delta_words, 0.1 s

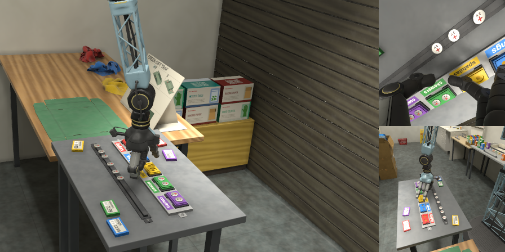R -97 802 1434, 1 100 4, 19 -4 98, 25, tips 0 -25 158, 30 121 160, 0 23 160, -30 122 160. Camera 846, 4 39 92, 100 -10 0

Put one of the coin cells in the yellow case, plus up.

R left 41 down 2 near 1 ccw 5 open 1t500500500i500504496m500500499r500504496
